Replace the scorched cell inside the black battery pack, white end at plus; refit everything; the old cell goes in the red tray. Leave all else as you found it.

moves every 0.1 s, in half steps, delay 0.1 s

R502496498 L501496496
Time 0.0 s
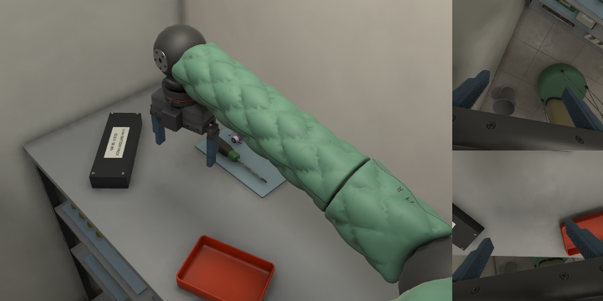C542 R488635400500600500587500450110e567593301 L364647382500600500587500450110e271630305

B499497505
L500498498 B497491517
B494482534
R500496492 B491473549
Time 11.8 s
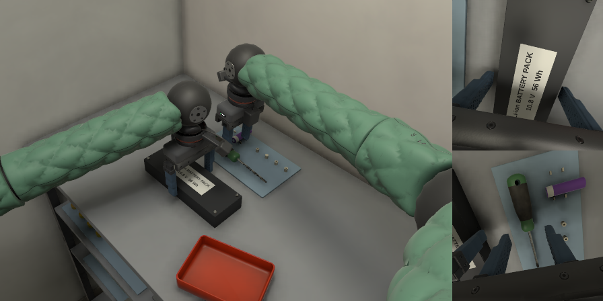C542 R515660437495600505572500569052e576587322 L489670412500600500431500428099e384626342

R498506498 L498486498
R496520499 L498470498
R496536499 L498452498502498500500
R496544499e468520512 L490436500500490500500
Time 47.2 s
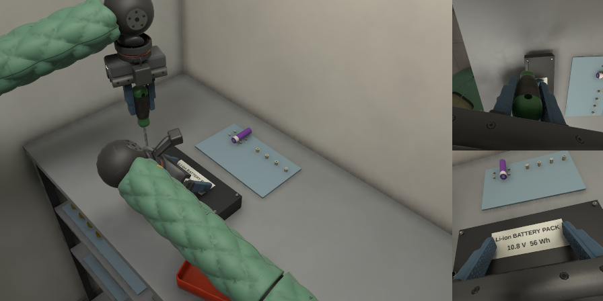C542 R490664413552565555572500431100e551642296 L462631427500600500582500557031e360598357

L499502494500376500500e532542484
L499502494500372500500
L501502494500382500500
L499502496500422498500
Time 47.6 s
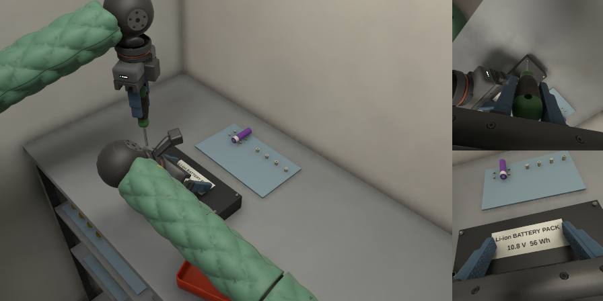C542 R490664413552565555572500431100e551642296 L462631426500600500510500599031e364607353

L499502496500466500500
hold
hold
L500490498e505490505
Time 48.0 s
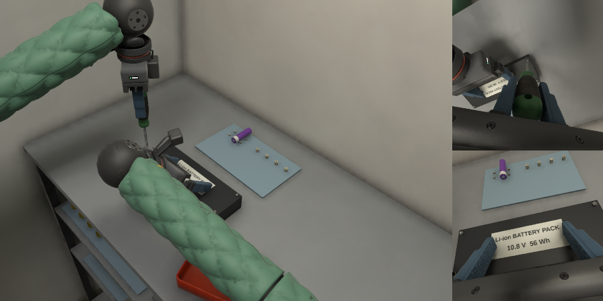C542 R490664413552565555572500431100e551642296 L462631426500600500486500599031e367611351

L500478498500506500500
L500476500500544500500e494462520
L502486502500586500500e477436531
L503494507500610500500e480430532
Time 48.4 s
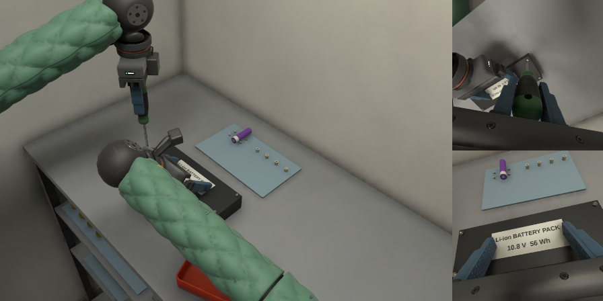C542 R490664413552565555572500431100e551642296 L462628426499600500506500600031e365608353

R500506498 L506496511498616500500e493442526
L512498510498614498500e508456521
L515496513500614498500e512458520
L517496513500616500500
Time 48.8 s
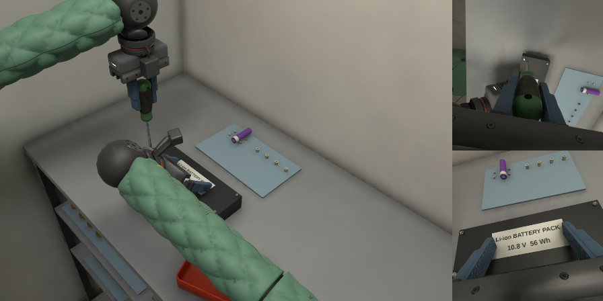C542 R490664413552565555572500431100e551642296 L464628429500600500577500563031e361595358

L517496515500616500500
L519496515500616500500
L519496515500616500500e527464515
L521496512500618500500e530462517
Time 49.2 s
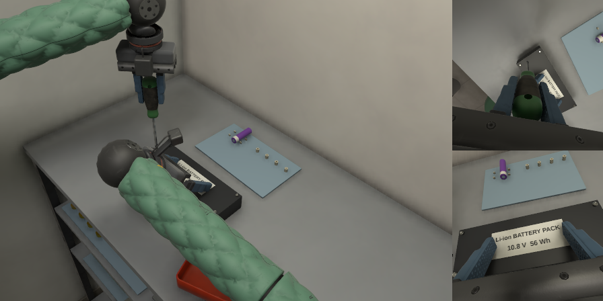C542 R490664413552565555572500431100e551642296 L468628432500600500599500486031e363588362

L521496512500616500500e531466514
L519496513500616500500e533472512
L519494513502618500500e532474510
L514496510502614500500e528478509
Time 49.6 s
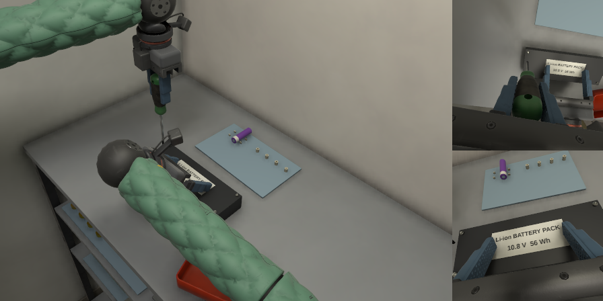C542 R490664413552565555572500431100e551642296 L472628436500600500556500417031e366581365

L514496508500614500500e528478507
L509496506500616500500e526480507
L509496504500616500500e525484505
L506498501500618500500e523486506
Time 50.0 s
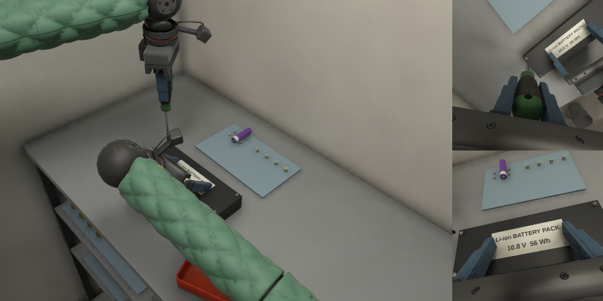C542 R490664413552565555572500431100e551642296 L475628438500600500468500405031e369575366

L504496499500608500500
L500496498500572500500
L499496496500528500500
hold
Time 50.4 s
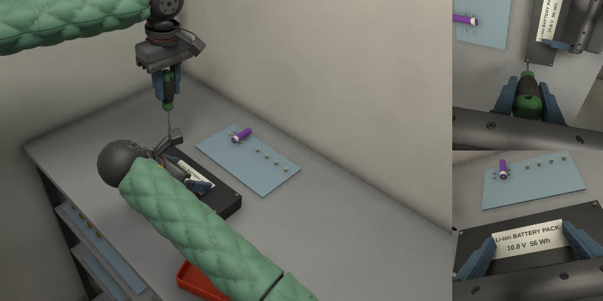C542 R490664413552565555572500431100e551642296 L475628438500600500426500433031e370573367

L500498498
hold
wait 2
L498498498
hold
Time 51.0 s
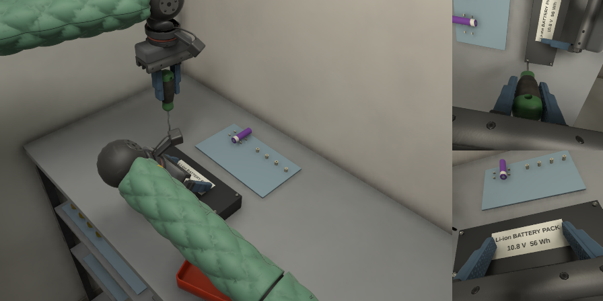C542 R490664413552565555572500431100e551642296 L475628438500600500425500433031e370573367

hold
hold
L498506498
L496516499
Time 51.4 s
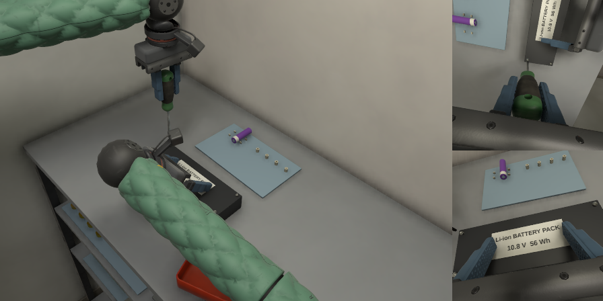C542 R490664413552565555572500431100e551642296 L475628438500600500425500433031e369573367

L495520497
L498514498500492500500
L500510498500454500500e518510499
L502510500500412500500
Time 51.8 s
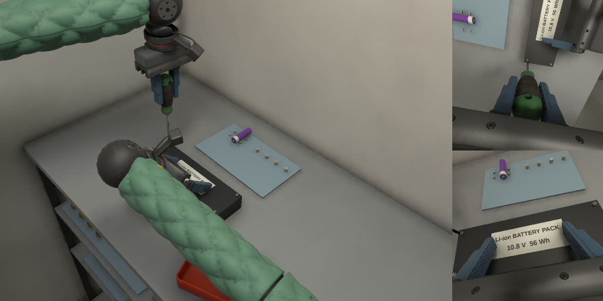C542 R490664413552565555572500431100e551642296 L474630438500600500429500430031e369574367

L500510502500386500500
L500510502500380500500
L498510502502380498500e517526495
L498510500502378500500e515526493
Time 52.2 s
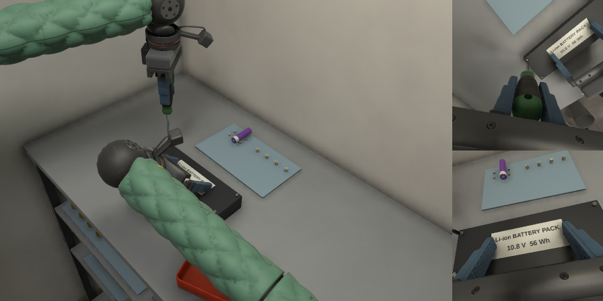C542 R490664413552565555572500431100e551642296 L475630438499600499499499400031e371577366

L496510503502382498500e515528493
L496510503502382500500e519530492
L494510501502378500500e515530491
L496510499502382500500e515530491
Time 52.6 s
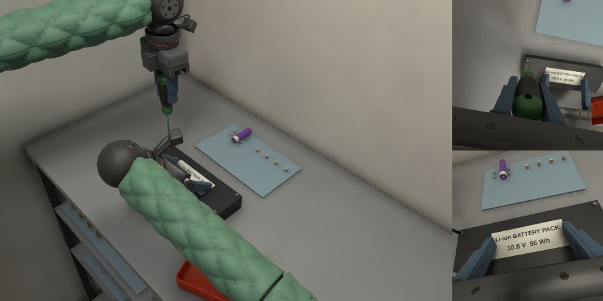C542 R490664413552565555572500431100e551642296 L475631439500600499574499433031e372581365

L494506499500382502500
L494506499500380502500
L493506497500380502500
L493506497500380500500e519530490
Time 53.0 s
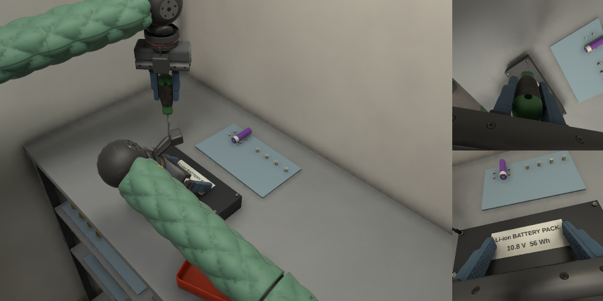C542 R490664413552565555572500431100e551642296 L474631439500600500600500509031e373587363

L493506495500380502500
L493506495500380500500
L495504495500380502500e524530487
L495504495500380500500
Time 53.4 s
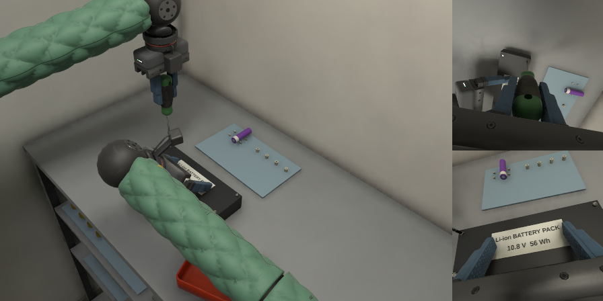C542 R490664413552565555572500431100e551642296 L474631439500600500559500581031e375593361

L497504494500380500500
L499504494500390500500e528528488
L499504496500430500500
L498504498500470500500
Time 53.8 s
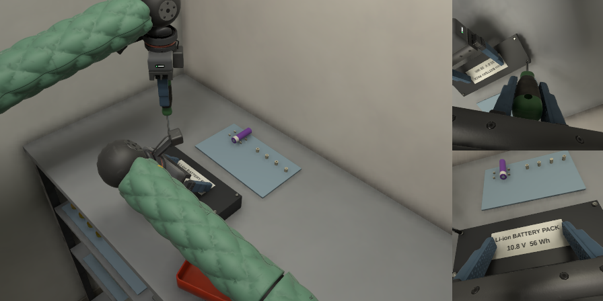C542 R490664413552565555572500431100e551642296 L473631438500600500484500599031e378599358

hold
hold
L498496498
L498488498500510500500e505484507
L500486500500550500500e481430530
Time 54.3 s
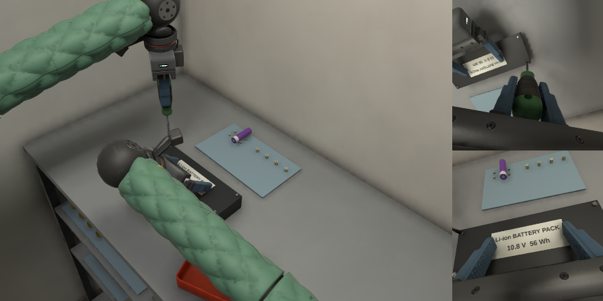C542 R490664413552565555572500431100e551642296 L473631438500600500478500598031e378600358

L500488500500594500500e464380546
L496492503500614500500e476396535
L496494501500618500500e497440519
L500496500500616500500
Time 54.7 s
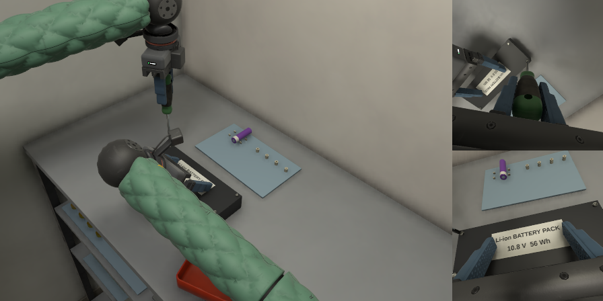C542 R490664413552565555572500431100e551642296 L473630439499600500532500595031e371583364

L502494502500614500500
L502498500498616500500e518480507
L504498499500616500500
L504496499500614500500
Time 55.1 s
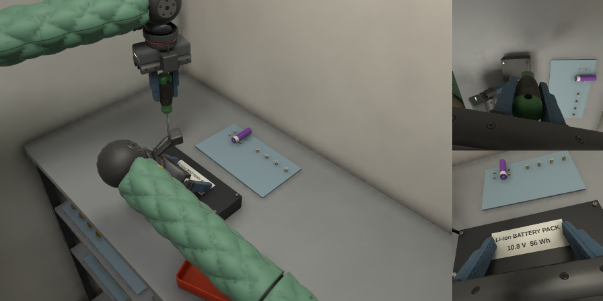C542 R490664413552565555572500431100e551642296 L474630439499600500591501541031e370578366

L504498497500616500500e517484505
L503496495500614500500
L502496498500614500500
L503498495500614500500e519488504
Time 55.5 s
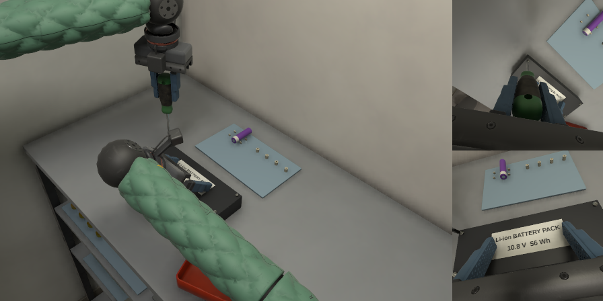C542 R490664413552565555572500431100e551642296 L474630439500600500592500461031e370574367

L503498495500614500500
L501496494500614500500
L501498494500616500500e515490503
L499498494500616500500
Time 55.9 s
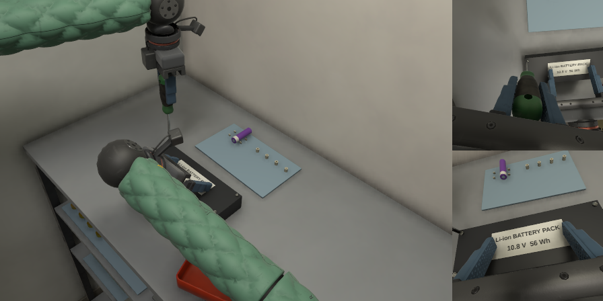C542 R490664413552565555572500431100e551642296 L475630439500600500536500407031e370571367

L499496494500616500500
L499498492500614500500e515492503
L499496494500616500500e515490503
L497496496500616500500
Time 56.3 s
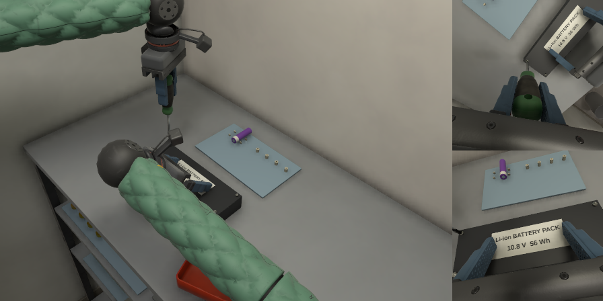C542 R490664413552565555572500431100e551642296 L475631438500600500457500410031e369568368

L495500495500612500500
L495504497500602500500e515498501
L497508496500574500500
L498506498500496500500
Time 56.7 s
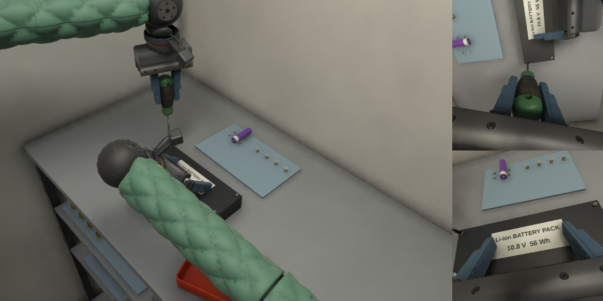C542 R490664413552565555572500431100e551642296 L475631437500600500403500475031e368566368

L502504498500422500500e520518498
L502504500500388500500
L502504502500380500500e524518499
L500504502500380500500
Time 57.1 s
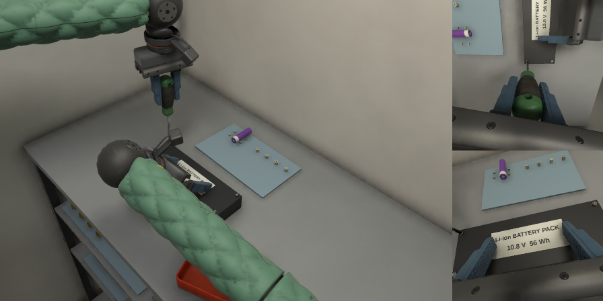C542 R490664413552565555572500431100e551642296 L475631438500600500421500439031e369567368

L500504502500380500500
L500504502500378500500e522520498
L498504502500382500500
L498504500502378500500
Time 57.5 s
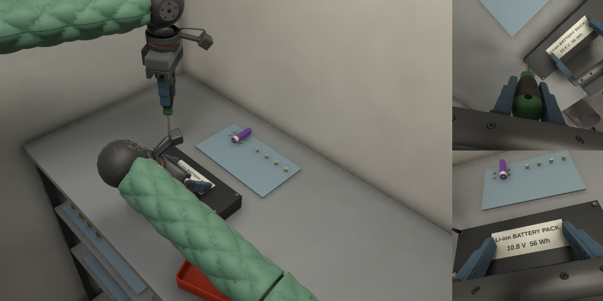C542 R490664413552565555572500431100e551642296 L475631438500600500492500400031e370570368

L496504501502380502500e520522496
L496504501500380500500
L496504501500380500500e518518497
L496504501500380500500
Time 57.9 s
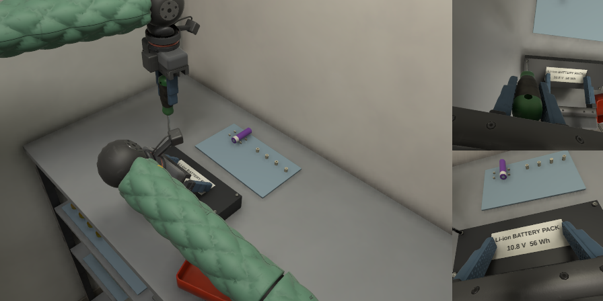C542 R490664413552565555572500431100e551642296 L475631439500600500569500427031e370573367

L494504501500378500500
L494504499500380500500
L493504497500380500500e515524495
L495504497500378502500
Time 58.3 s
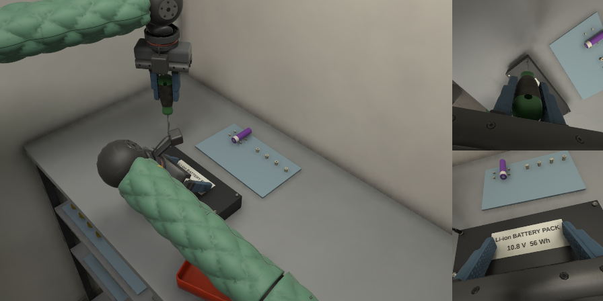C542 R490664413552565555572500431100e551642296 L474631439500600499600500501031e371577366

L495504495500380502500
L495504495502382500500e515526495
L493504495500380500500
L495504495500378500500
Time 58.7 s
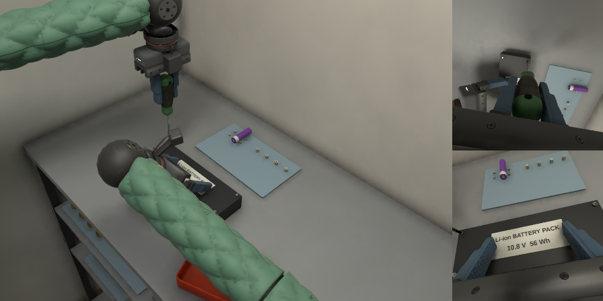C542 R490664413552565555572500431100e551642296 L474631439500600500566500575031e371581365

L497504494500382500500e519528492
L497504494500392500500
L497504496500432500500
hold
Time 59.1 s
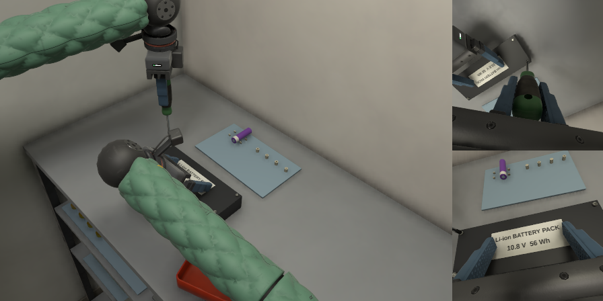C542 R490664413552565555572500431100e551642296 L473631438501600500492501600031e371586363

L498504498500494502500
hold
L499502496
L499494496
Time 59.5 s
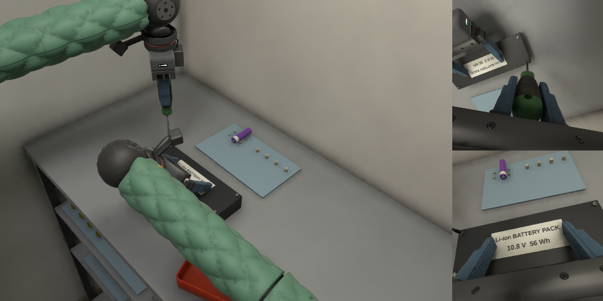C542 R490664413552565555572500431100e551642296 L473631438500600500480501598031e372587363

L499488496500508500500e512482508
L500488498500548500500e508470511
L500490500500588500500e508466511
L500496500500608500500e512474508
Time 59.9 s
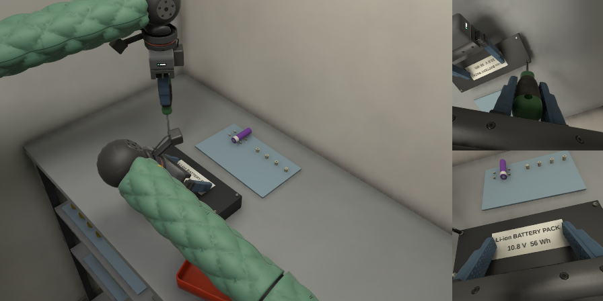C542 R490664413552565555572500431100e551642296 L474630438500600500493500600031e371583364

L500496502500612500500
L500496502500616500500
L502498500500614500500e516480507
L502496500500612500500
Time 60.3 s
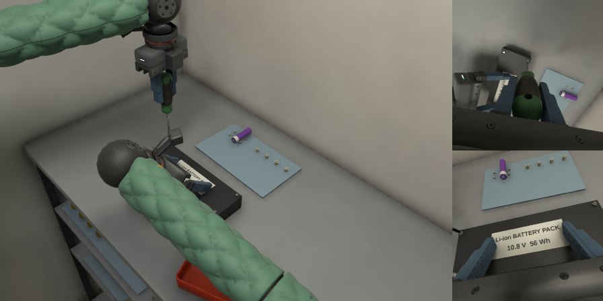C542 R490664413552565555572500431100e551642296 L474630439500600500567500575031e370579365

L502496500500616500500
L504498497500614500500e519488504
L504498497500618500500
L504496497500616500500e517482505
